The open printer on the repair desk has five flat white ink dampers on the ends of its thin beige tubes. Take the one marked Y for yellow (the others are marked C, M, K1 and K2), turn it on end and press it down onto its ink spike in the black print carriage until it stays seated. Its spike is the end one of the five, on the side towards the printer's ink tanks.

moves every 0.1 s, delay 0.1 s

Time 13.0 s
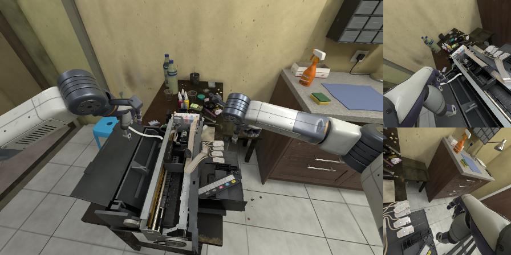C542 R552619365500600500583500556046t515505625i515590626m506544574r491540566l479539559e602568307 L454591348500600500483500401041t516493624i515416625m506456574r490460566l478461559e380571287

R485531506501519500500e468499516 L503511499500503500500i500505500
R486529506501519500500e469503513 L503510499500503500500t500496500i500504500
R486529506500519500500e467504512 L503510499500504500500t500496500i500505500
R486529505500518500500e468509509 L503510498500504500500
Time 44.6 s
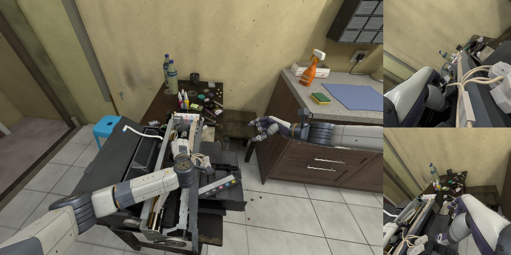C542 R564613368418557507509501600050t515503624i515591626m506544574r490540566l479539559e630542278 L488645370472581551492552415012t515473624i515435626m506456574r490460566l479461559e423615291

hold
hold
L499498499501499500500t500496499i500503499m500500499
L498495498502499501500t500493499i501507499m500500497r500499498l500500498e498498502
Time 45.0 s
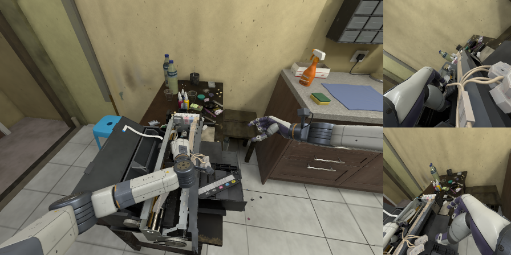C542 R564613368418557507509501600050t515503624i515591626m506544574r490540566l479539559e630542278 L488645370471581552493552415012t515472624i515434625m506456574r490460566l479461559e422615290

L497493497504498502500t501489497i502511497r500500497e499498502
L496492496505498503500t500492498i501508498m500500497r500500497l500500497
L496492496505498503500t501493498i501505498m500500497r500500497
L496493497505498502500t500498499i499500500m500500497r500500497l501500498
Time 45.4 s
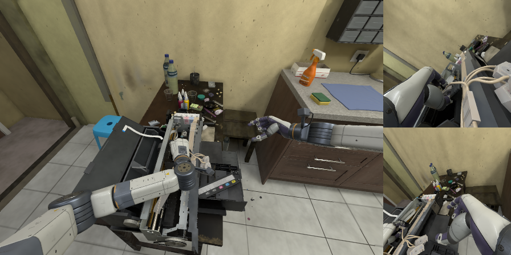C542 R564613368418557507509501600050t515503624i515591626m506544574r490540566l479539559e630542278 L486642369467576556493557418001t516466623i516442623m507456570r490460562l479460556e422615291

L497495499t500498500i500501500m500500497r500500497l501499498
Lm500500497r500500497l500499498
Lm500500497l500500498
Li500501500m500500497r499499498l500499498
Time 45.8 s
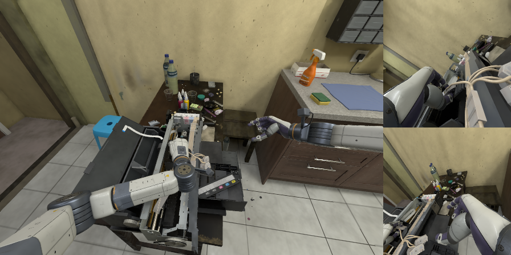C542 R564613368418557507509501600050t515503624i515591626m506544574r490540566l479539559e630542278 L485640368466575557493559419001t516465623i516442624m507456567r491460559l479460554e421615290

Lt499499500m500500499r499498499
Lt499500500i500500501m500500501r499498500l500500501
Lr500499502
L500501498497499500500t499499500i500501500m500500502
L501502496493498500500t500499500i500501500
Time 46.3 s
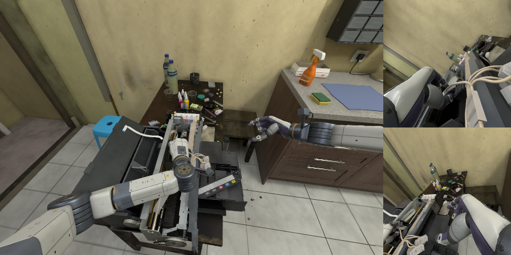C542 R564613368418557507509501600050t515503624i515591626m506544574r490540566l479539559e630542278 L485640368466575557493559419002t515466623i516441625m507456566r490458559l478459554e421615291

L501505495489498501500m500500502r500501501l501500501
L501508496488499501500t500500501i500499500m500500502r500501502l501501502
L500510498489500501500m500500503
L500510499492500501500r500500502l500500502
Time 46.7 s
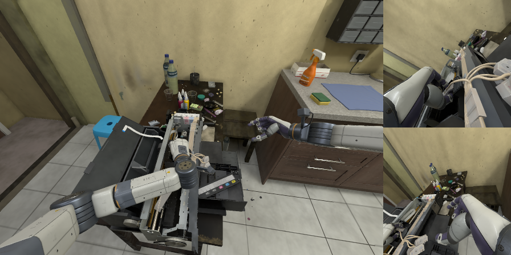C542 R564613368418557507509501600050t515503624i515591626m506544574r490540566l479539559e630542278 L485643366464582545495546412002t515466624i516441625m507456569r490459561l479460555e423615291

L500508500495500500500r500500502
Lt500503500i499498501m499500502r500500502l500500502
L500501500499500500500t500505500i499495501m499501503r500500502
Lt500505500r500500502l500501502
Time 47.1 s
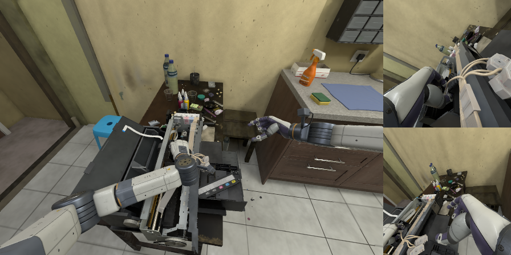C542 R564613368418557507509501600050t515503624i515591626m506544574r490540566l479539559e630542278 L485646366464584540495541409003t515467625i516440625m507456571r490459563l479460557e424615291

Li500496500m500500502r500500502
hold
hold
Li499497500
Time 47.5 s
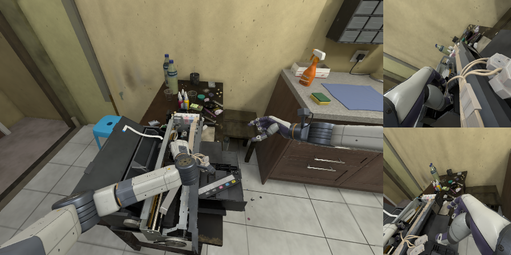C542 R564613368418557507509501600050t515503624i515591626m506544574r490540566l479539559e630542278 L485646366464584540495540409009t515471625i516436625m506457574r490459566l478461559e424615291

L500499499
L500497498i499497500
L500494498
L500494497i499500500
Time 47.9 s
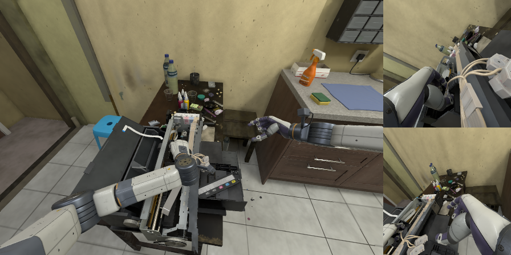C542 R564613368418557507509501600050t515503624i515591626m506544574r490540566l479539559e630542278 L485645365464584540494541409011t515471625i515434625m506457574r490459566l478461559e424615291

L500495498i500501500
hold
L499499500
Le498497502
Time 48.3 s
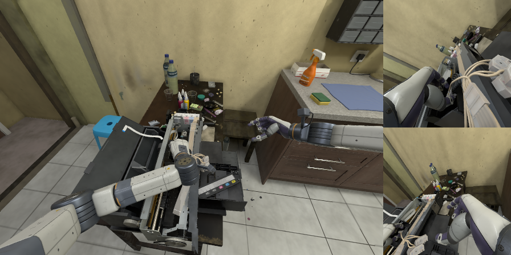C542 R564613368418557507509501600050t515503624i515591626m506544574r490540566l479539559e630542278 L485643365464584540494541409011t515471625i515435625m506457574r490459566l478461559e424615291

hold
hold
L500502498507496500500t500498500
L500504496513492500500t500494500i500504500
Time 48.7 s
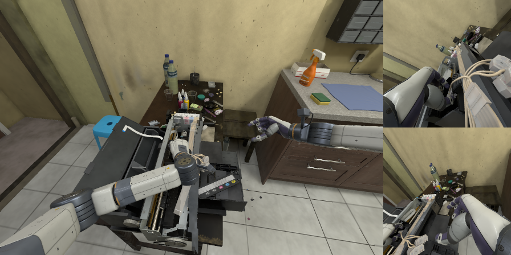C542 R564613368418557507509501600050t515503624i515591626m506544574r490540566l479539559e630542278 L485643365464584540495541409011t515471625i515435625m506457574r490459566l478461559e424615291

L501504496510493500500
Lt500494500i500504500
L500500500501499500500t500495500i501505500
hold
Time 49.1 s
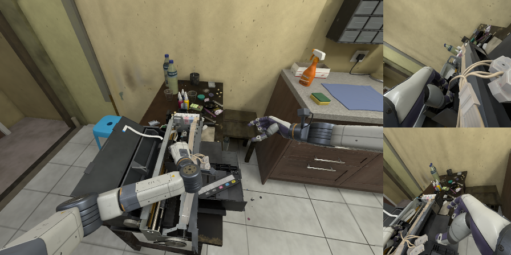C542 R564613368418557507509501600050t515503624i515591626m506544574r490540566l479539559e630542278 L485644364460579546502551414003t515466625i515438625m506457574r490459566l478461559e426617290

L500500500i501505500
Lt500494498i500505498
Lt502485494i502513495m500500497r500500498l501499498
L500500501500501500500t502481492i503516493r500500497
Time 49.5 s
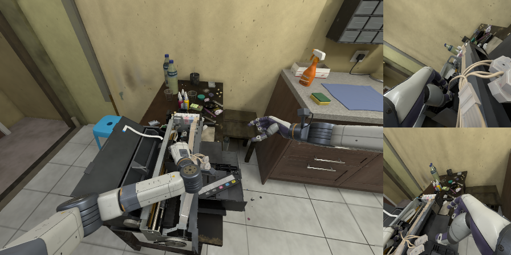C542 R564613368418557507509501600050t515503624i515591626m506544574r490540566l479539559e630542278 L485644364460579547502551414000t515464625i516441626m506457574r490459566l478461559e426617290

L500497502497504498500t502484494i503514495m500500497l501499497
L500494503494507495500t502483493i503517493m500500497r500500497
L500491505491510493500t502481493i502519492m500500497r500500497l500500498
L500491505489512493500m500500497l500500498
